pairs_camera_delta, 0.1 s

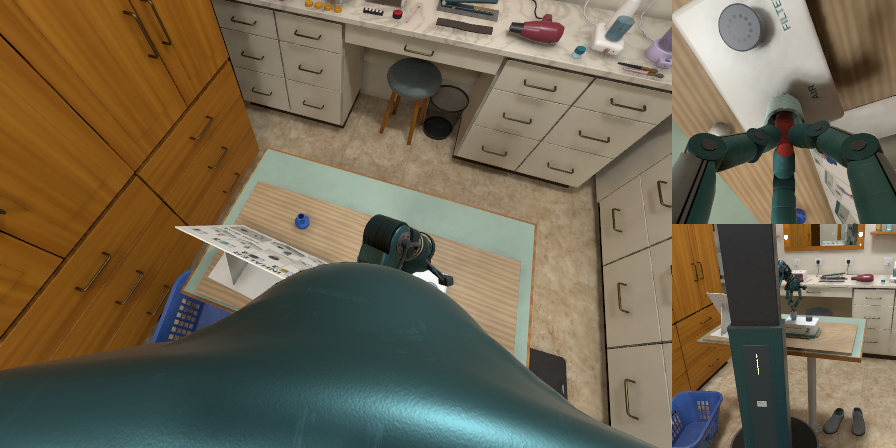R 155 111 732, 0 46 89, -97 23 -12, 8, tips 0 -12 152, 12 7 152, -10 6 152. Base. Head 9 63. Camera 894, 0 -46 -89

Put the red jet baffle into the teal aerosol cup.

position x=+0 y=+4 z=+8 rotation rx=+0.1 ry=+0.0 rz=+0.0 grip=-8 thumb thumb_x=+0 thumb_y=+8 thumb_z=-4 index index_x=-10 index_y=-5 index_z=-5 middle middle_x=+10 middle_y=-4 middle_z=-5 | base forward=+0 left=+0 turn_left=+0.0
